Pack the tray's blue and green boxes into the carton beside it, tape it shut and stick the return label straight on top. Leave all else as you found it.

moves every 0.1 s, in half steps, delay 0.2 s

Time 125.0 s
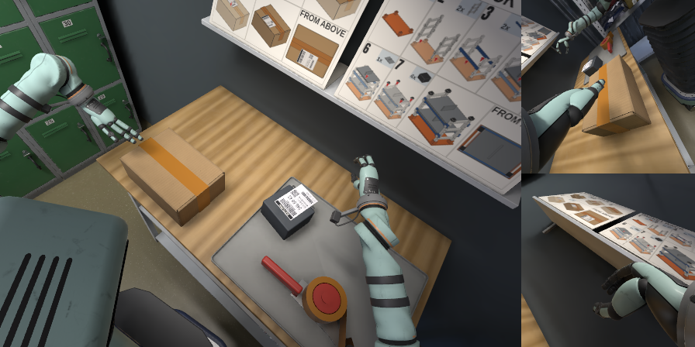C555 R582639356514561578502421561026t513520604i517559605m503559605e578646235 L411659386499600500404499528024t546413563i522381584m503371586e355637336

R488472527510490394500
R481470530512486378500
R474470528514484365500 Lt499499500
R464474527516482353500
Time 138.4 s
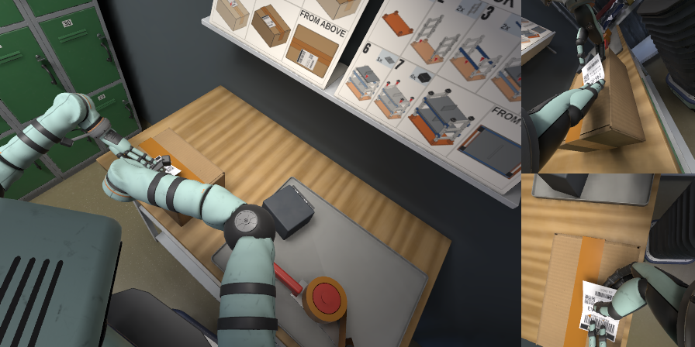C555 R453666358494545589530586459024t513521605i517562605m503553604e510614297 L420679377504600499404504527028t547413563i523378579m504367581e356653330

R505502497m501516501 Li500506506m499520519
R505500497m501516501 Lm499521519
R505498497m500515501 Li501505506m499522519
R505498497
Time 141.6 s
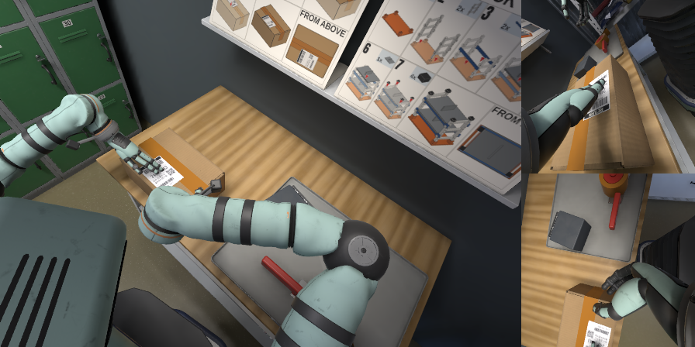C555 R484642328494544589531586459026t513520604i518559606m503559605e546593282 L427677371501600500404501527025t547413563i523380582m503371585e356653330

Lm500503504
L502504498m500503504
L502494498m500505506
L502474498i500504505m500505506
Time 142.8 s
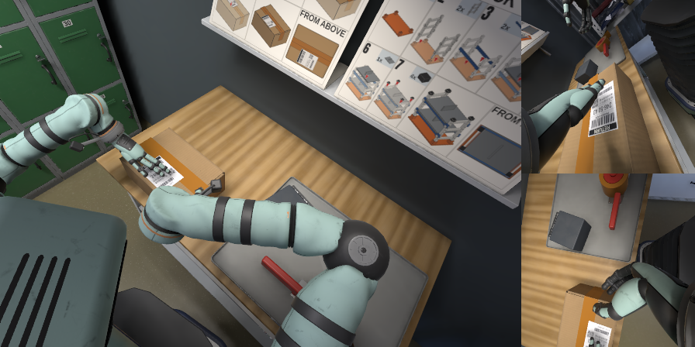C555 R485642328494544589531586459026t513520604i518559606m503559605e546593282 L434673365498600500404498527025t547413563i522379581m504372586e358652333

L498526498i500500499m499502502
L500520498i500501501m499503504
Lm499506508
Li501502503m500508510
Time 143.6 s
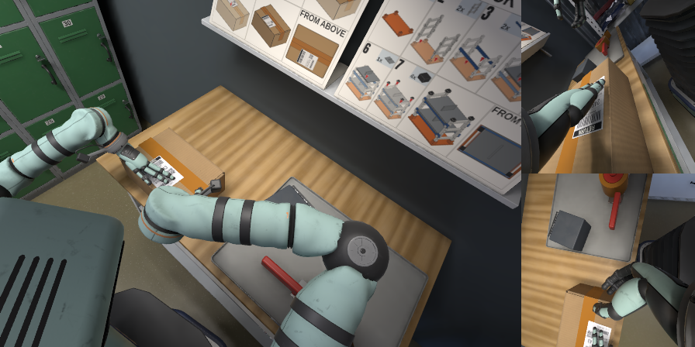C555 R484642328494544589531586459026t513520604i518559606m503559605e546593282 L434679365503600499404503527029t547413563i523376577m504366578e358656330

Li500505506m499512514
Li500505506m499513515
R504498501 Li501506507
L500512498m499514516
Li501506507m499515516
Li500507508m499513515
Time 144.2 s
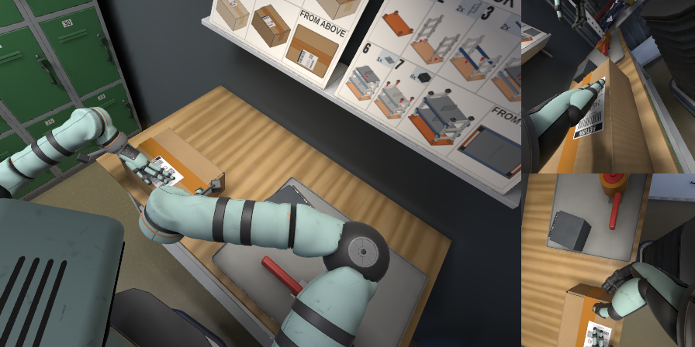C555 R485642328494544589531586459026t513520604i518559606m503559605e547593282 L434679365504600499404504527028t547413563i523378579m504367580e358656330

Li500507508m499514515
Rt500495500i500504500m500504500 L498508498i500507508m499515516
Rt500490500i500510500m500510500 L498500498i500508508
Rt500485500i500515500m500515500 L500484498m499515516
Rt500482500i500517500m500517500 L498458500m499515514
Rt500482500i500518500m500518500 L491436503m499514512e498450524
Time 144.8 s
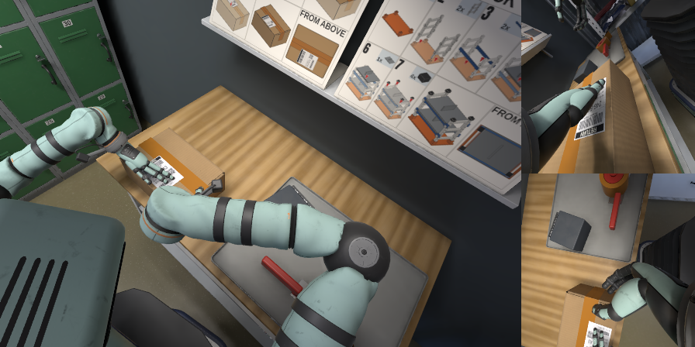C555 R485642329494544589531586459034t513516604i518562606m503563605e547593282 L434678365504600499404504527026t547413563i522380582m504369583e358656330

Rt500483499i500513500m500517500 L480422509i500496497m499505503e495446519
Ri500510498 L465424519i500495495m500491492
L444440534i500495495m501489490
L430454548m501490491
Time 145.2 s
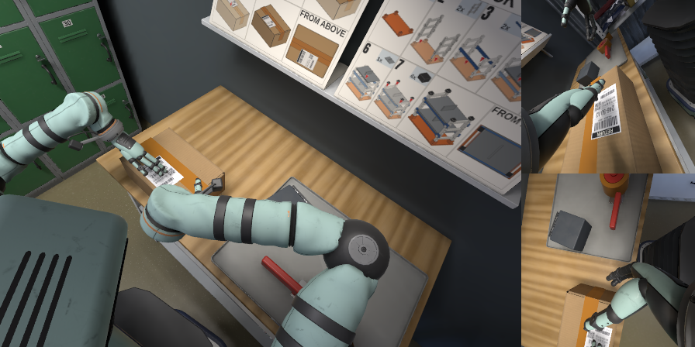C555 R485642329494544589531586459077t513495605i518585606m503584606e546593282 L432666367499600500404499527016t547413563i523385587m503384598e356646334

L423462553i500498498m501495494
L421464555m500497497
L421464553e499468506
L426464550
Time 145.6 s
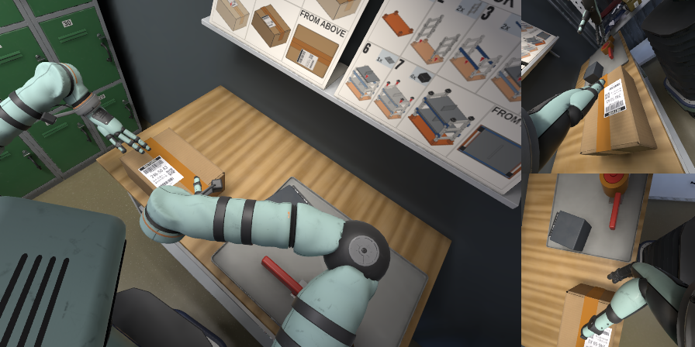C555 R485642329494544589531586459081t513490603i518587605m503590606e547593281 L416654378499600500404499527025t547413563i523379582m504372587e352633334

L435468543
L446476535
L464484523
L480488511
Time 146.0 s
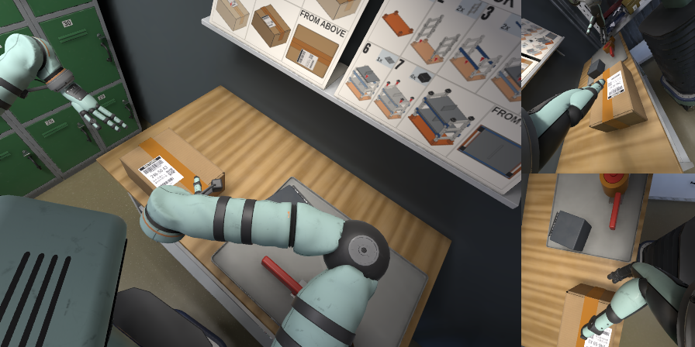C555 R485642329494544589531586459081t513490603i518587605m503590606e547593281 L400648389499600500404500527025t547413563i523379581m504371586e353627335

hold
hold
L501498496
hold
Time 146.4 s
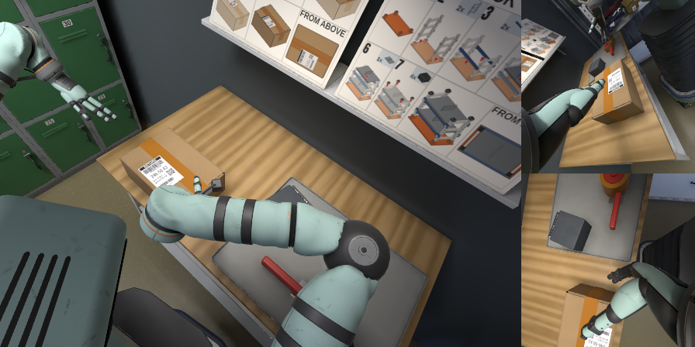C555 R485642329494544589531586459081t513490603i518587605m503590606e547593281 L396646392499600500404499527025t547413563i523379581m504371586e353625336

hold
hold
R501498496
L503496496
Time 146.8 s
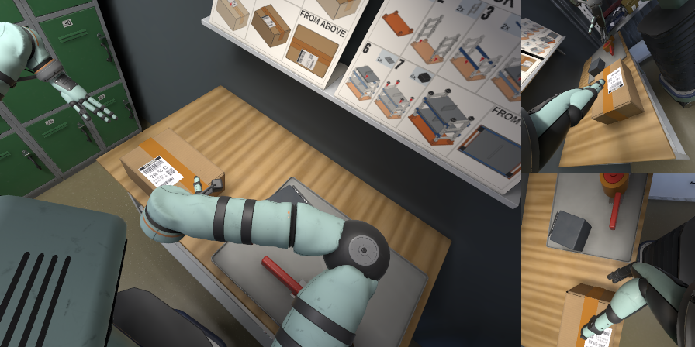C555 R485642329494544589531586459081t513490603i518587605m503590606e547593281 L396646392499600500404499527025t547413563i523379581m504371586e353625336

hold
hold
hold
hold
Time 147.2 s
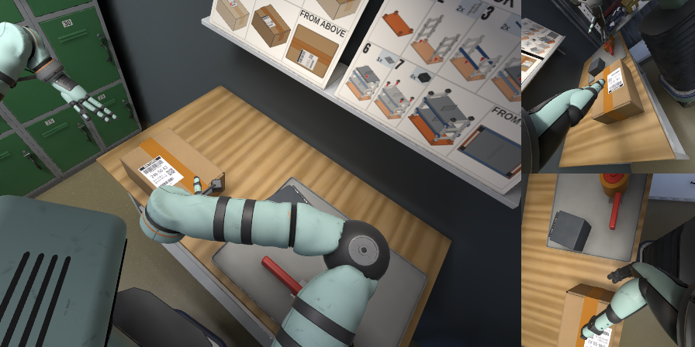C555 R485642329494544589531586459081t513490603i518587605m503590606e547593281 L396646392499600500404499527025t547413563i523379581m504371586e353625336

done
